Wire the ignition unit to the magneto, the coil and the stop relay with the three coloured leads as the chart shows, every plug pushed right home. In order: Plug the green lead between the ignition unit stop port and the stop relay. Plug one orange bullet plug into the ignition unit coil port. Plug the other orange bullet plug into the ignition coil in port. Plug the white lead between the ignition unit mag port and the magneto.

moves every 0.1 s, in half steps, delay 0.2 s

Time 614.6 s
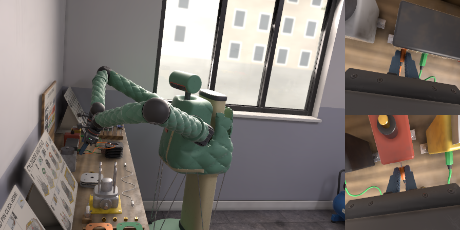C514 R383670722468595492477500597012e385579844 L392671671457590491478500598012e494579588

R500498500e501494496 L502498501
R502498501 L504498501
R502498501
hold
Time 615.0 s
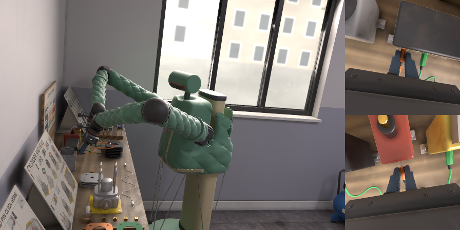C514 R383671722467594492477500597012e385578844 L392671671456589491478500598012e494578587

hold
hold
hold
R513488502
R524480507
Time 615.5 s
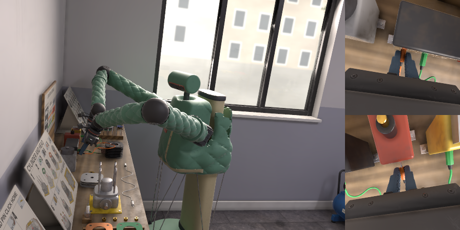C514 R383671722466594492477500597012e385578844 L392671671456589491478500598012e495578587

R537478521
R545484537
R551492553e513502541 L503496502
R556498566e517506552
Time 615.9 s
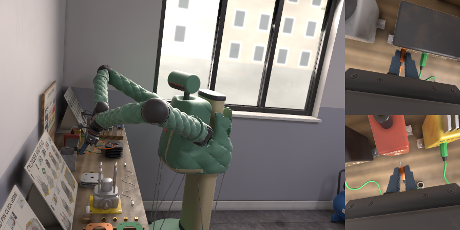C514 R388668725466594492477500597012e387576846 L392671671455589490478500598012e495578587

R556502574e519512560
R555504575e521520561
R554508572e520524558
R543508557e517520546
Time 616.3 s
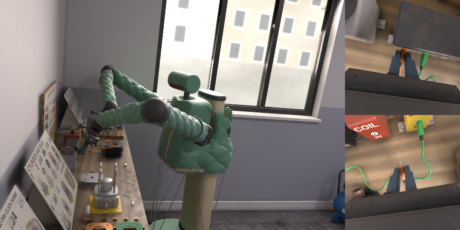C514 R399668738466594491477501597012e391577858 L392671671456589490478500598012e495578587

R519502525
hold
R502498497 L504496501500500500500
hold
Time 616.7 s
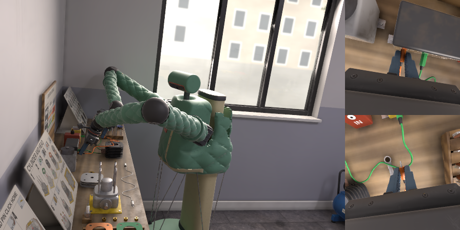C514 R405670748466594491477501597012e395580869 L392671671456589490478500597012e495578587

hold
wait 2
R504496498
hold
hold
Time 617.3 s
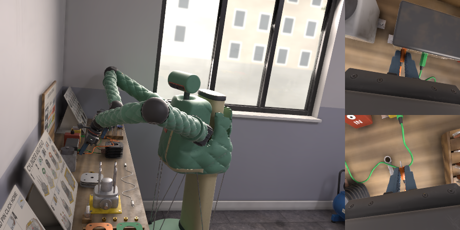C514 R405670748466594492477500597012e395580869 L392671671456589490478500597012e495578587

hold
R501498498500500500516
hold
hold
hold
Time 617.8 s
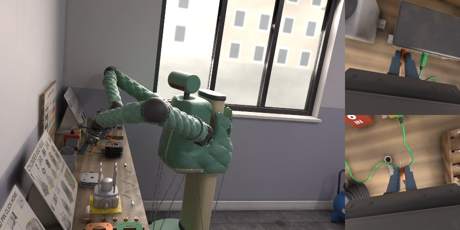C514 R405670748466594492478500597022e395580868 L392671671456589490478500597012e495578588

hold
hold
hold
hold
